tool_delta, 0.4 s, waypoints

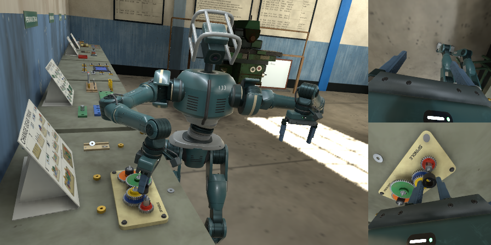R -83 498 733, -17 98 3, -19 0 -98, 33. L 510 399 1015, 0 100 1, -100 0 -2, 110. Base. Camera 607, 3 34 94, 100 -10 0

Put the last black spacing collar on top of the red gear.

R510502501500500500488 L500500500 B500500500
